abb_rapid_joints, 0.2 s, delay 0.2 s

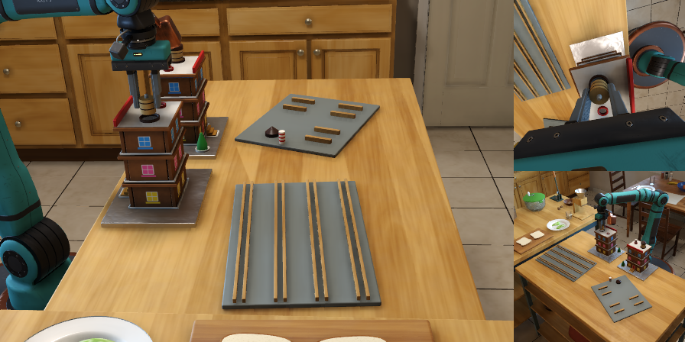R joints 8 -16 100 0 96 -112, 475 -60 1104, 0 0 -100, -97 -23 0, 31. Base. Camera 1120 -1228 1597, -30 84 -45, 95 31 -5
MoveAbsJ [8.4,-16.2,100.0,0.2,96.2,-111.9], vmax, fine, tool0;
g_MoveTo 30.8;
Set_base [0.0,0.0,0.0];

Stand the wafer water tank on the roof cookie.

MoveAbsJ [8.2,-16.3,100.5,0.2,95.7,-111.7], vmax, fine, tool0;
g_MoveTo 30.0;
Set_base [-0.1,0.0,0.0];
